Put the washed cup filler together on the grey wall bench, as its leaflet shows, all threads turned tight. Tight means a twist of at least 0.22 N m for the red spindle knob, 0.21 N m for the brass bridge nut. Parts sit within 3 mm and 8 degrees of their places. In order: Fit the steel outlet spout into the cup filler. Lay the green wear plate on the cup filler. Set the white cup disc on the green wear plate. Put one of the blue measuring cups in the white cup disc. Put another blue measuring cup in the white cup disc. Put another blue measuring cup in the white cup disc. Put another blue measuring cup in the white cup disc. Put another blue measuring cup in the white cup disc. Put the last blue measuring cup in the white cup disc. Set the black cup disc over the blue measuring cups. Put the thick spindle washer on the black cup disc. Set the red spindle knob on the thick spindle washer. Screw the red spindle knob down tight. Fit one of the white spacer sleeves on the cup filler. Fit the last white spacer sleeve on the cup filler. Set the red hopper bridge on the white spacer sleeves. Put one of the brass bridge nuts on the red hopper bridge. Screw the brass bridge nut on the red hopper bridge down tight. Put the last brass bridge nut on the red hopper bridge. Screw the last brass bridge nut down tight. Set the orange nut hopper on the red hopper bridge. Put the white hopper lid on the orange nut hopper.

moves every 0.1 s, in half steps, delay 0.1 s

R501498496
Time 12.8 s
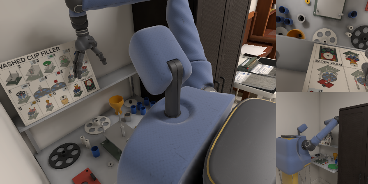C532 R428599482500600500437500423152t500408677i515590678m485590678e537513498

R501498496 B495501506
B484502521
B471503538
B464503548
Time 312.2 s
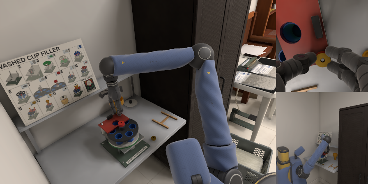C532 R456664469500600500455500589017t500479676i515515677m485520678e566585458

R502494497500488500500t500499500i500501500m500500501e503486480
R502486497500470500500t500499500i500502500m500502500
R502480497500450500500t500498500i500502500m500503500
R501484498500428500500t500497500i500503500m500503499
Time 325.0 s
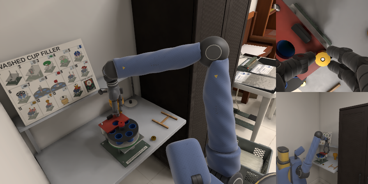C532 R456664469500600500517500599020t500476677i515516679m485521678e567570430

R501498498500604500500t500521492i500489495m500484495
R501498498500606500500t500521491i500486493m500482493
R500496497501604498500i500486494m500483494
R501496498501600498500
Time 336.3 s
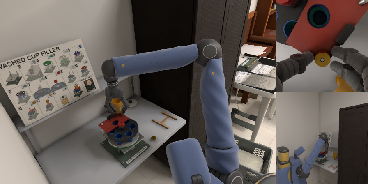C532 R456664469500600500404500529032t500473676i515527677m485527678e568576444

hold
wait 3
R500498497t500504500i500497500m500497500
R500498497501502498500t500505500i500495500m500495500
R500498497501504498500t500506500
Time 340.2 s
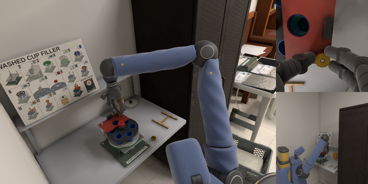C532 R456664469500600500429500570021t500476676i515515677m485524679e567579448

R502490497500438500500t500495500i500512500m500502499e502484474
R500506497500426500500t500498501m500501500e502488477
R500508497500450500500i500504501
R500502497502482501500
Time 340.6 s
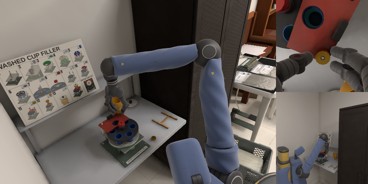C532 R456663469500600500405500532033t500472677i515527677m485527678e567576443

hold
hold
R500498497
R500502497
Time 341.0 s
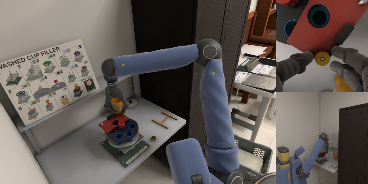C532 R456663469500600500404500528032t500472677i515527678m485527678e568576444

R500506497
R500508497
R500498497
hold
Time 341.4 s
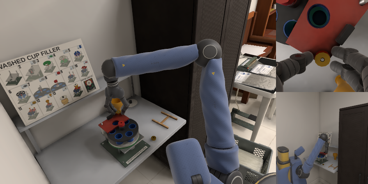C532 R456664469500600500404500528032t500472677i515527678m485527678e568577444

hold
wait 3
R500498497500502500500t500504500i500497500m500497500
Rt500506500i500495500m500495500
R500498497500502500500i500495500m500495500
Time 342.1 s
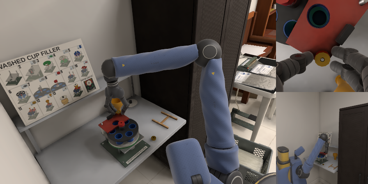C532 R456664469500600500404500529029t500474677i515525678m485525678e568577444

R500498497500504500500t500506500i500495500m500495500
Rt500500499i500495500m500495500
R498498499500504500500i500495500m500499500
R498498499501514498500i500495500
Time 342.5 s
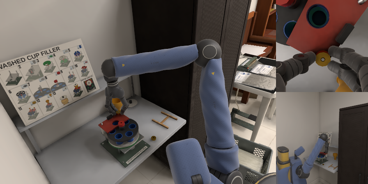C532 R457664469500600500405500531021t500476677i515519678m485521679e567577445

R500498497501524498500t500501500i500495500
R498498496502526501500t500505499i500498499m500496499
R500498497502528501500t500512496i500493497m500490497
R500498497500528500500t500519493i500489495m500485495
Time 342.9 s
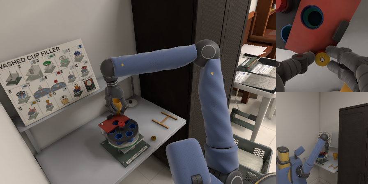C532 R456664469500600500412500547020t500476677i515516678m485521678e567578447

R498498499500528500500t500514495i500491497m500488496e497504508
R498496499500526500500t500515494i500491496m500486495
R501496498500526500500t500517493i500491496m500485494
R501498498500528500500t500519492i500490495m500483493
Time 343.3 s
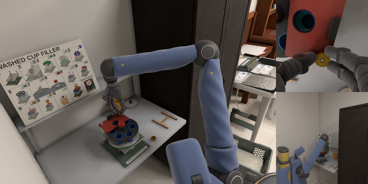C532 R456664469500600500423500564016t500478676i515513677m485520678e567579449

R501496498500528500500i500491496m500482493
R503496500500518500500m500480493
Ri500492497
hold
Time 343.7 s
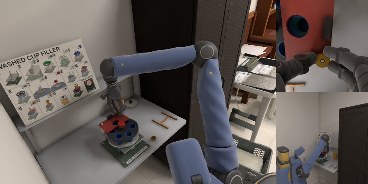C532 R456664468500600500434500575015t500479676i515512676m485521678e567580450

hold
R500498497500500500500
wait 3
R500498497500500500500
hold
Ri500494498m500479492
hold
Rt500513496i500496499m500485495
R503498500t500504499i500499500m500495499
R504496501501500498500t500499500i500501500m500501500
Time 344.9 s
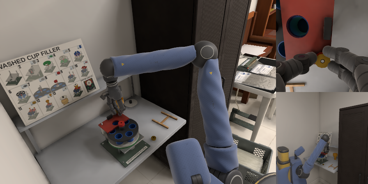C532 R456664468500600500433500574015t500479676i515511677m485522679e567580450

R504496501501496498500t500498500i500502500m500502500
R503494500500490500500t500497499i500503499m500503499
R503486500500476500500t500496500i500506500m500504500
R503482500500458500500t500494500i500514500
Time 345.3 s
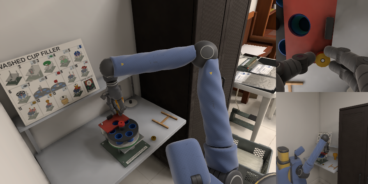C532 R456663469500600500426500567022t500475676i515515676m485525678e566579449

R501494498500436500500t500497501i500515501m500502500e501486476
R501506498500426500500i500510501
R501506498500454500500i500503501
R500500497500486500500
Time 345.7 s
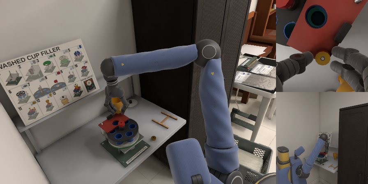C532 R456663469500600500404500529033t500472677i515528677m485527678e567577445

hold
hold
R500498497
R500504497
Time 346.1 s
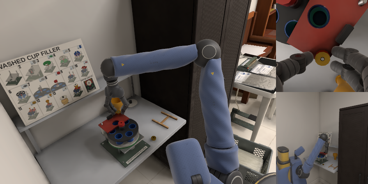C532 R456663469500600500404500529032t500472677i515527678m485527678e567577445

R500508497
R500508497
R500498497
Rt500499500
hold
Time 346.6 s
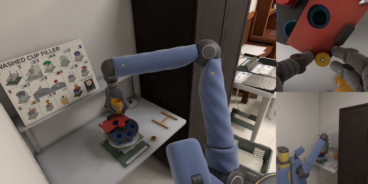C532 R456664469500600499404500529032t500473677i515527678m485527678e567577445

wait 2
Ri500500501
Rt500504500i500497501m500495500
Rt500505500i500496500m500494500
R501498498503502500500t500505500i500495500
Rt500505500i500494500m500494500
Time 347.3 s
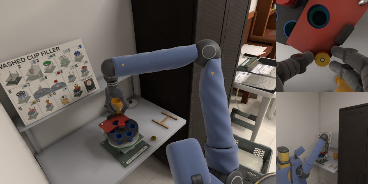C532 R456664469500600500404500529026t500475677i515524678m485523678e567577445

R500498497500504500500t500501500i500495500m500494500
Rt500499500i500495500m500499500
R500498497500504500500i500495500m500500499
R498498496500514500500i500495500
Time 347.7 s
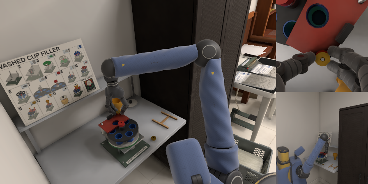C532 R456664469500600500405500531021t500476677i515518678m485521679e567577446

R498498496500524500500i500495500
R500498497500526500500t500508498i500495498m500493498
R500498497501526498500t500515495i500492496m500487496
R500498497501528498500t500516494i500492496m500487496
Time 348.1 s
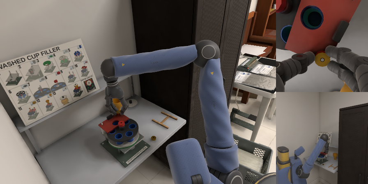C532 R456664469500600500412500547019t500477677i515515678m485520678e567579448

R500498497500528500500i500491496m500487496e498506509
R501498498500528500500t500517493i500491496m500485495
R500498500502528501500t500518493i500490496m500483494
R500498500502528501500t500518493i500490496m500481493e501498496
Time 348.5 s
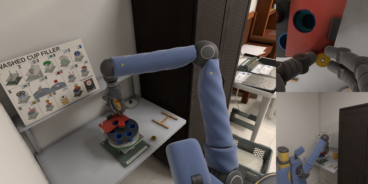C532 R456664469500600500424500564015t500479676i515512677m485521678e567580450

R503498500500526500500t500519492e499488482
R503496500500516500500m500480493
R503496500500506500500
hold
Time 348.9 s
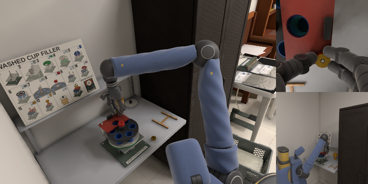C532 R456664468500600500433500574014t500480676i515511676m485521679e567578447

R501498498500500500500
hold
Ri500493497m500478492
hold
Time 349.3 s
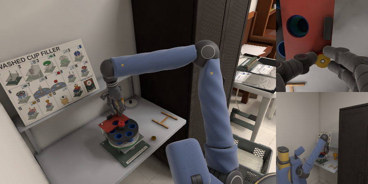C532 R456664468500600500433500574014t500480676i515510676m485522679e567578447

hold
R500498497500500500500
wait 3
R500498497500500500500
Ri500494498m500478491
hold
hold
Rt500514494i500496498m500482493
R501498498t500506498i500499499m500493498
R501496498500502500500t500499500i500501500m500501500
R501492498t500498500i500502500m500502500
R501480498500492500500t500497500i500503500m500503500
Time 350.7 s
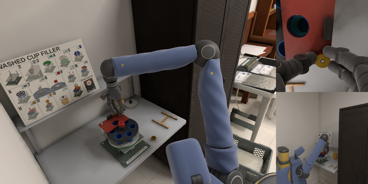C532 R456664468500600500432500574017t500478676i515511676m485523679e567578447

R504466498500480500500t500496500i500504500m500503500
R512464494499466502500t500494500i500513501m500504500
R523472492499452502500t500496500i500513501e526484472
R543482492500438503500i500510501m500501499e549484474
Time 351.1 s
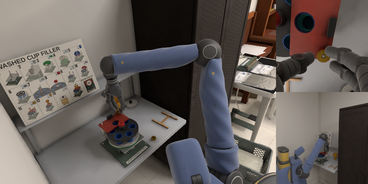C532 R458658468499600499419499559028t500473676i515519677m485527679e570575441

R564492488500426503500e573488482
R581502485499422504500t500500501e592506511
R586510484499422504500e598518523
R590520482500420503500e599530534
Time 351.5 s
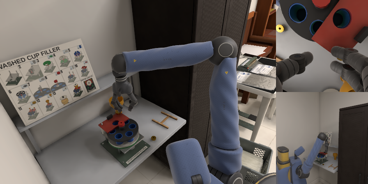C532 R472658466496600498400496507032t500472676i515526678m485527678e590575441

R589526477502418501500i500501500e598532533
R585536473502420501500e592542541
R583546469502420501500e587546540
R574560468503422500500e576542532
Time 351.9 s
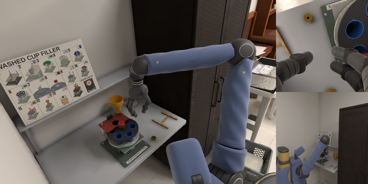C532 R492665461495600498415494448033t500472677i515527678m485527678e611584450

R561570461504422498500e558550546
R541574461504430498500e533546549
R528574466502438497500
R514564471502446494500
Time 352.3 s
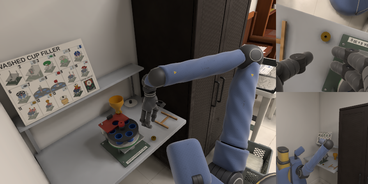C532 R504681454496600499456497410033t500472677i515527678m485527678e619592458

R505552479502458494500e486518529
R501540488502472497500e486528542
R502532497501482498500e490528537
R501518498
